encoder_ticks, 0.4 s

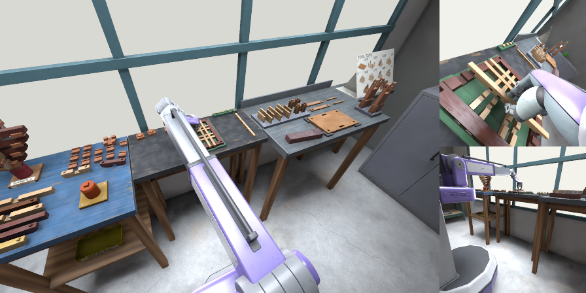R joints -6 95 245 -39 -92 84, 803 -45 872, 0 -4 -100, 16 -99 4, 7, tips 15 37 122, 23 60 122, 6 57 123, -8 29 64, -17 31 57. Torso joints 502. Base. Camera 32 137 1487, 67 -30 -68, -41 -91 0
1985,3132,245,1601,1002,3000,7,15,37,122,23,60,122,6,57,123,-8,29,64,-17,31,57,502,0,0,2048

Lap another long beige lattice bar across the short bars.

1986,3123,245,1605,1004,3016,0,14,47,119,23,57,122,6,50,120,-8,29,63,-16,31,58,502,0,0,2048
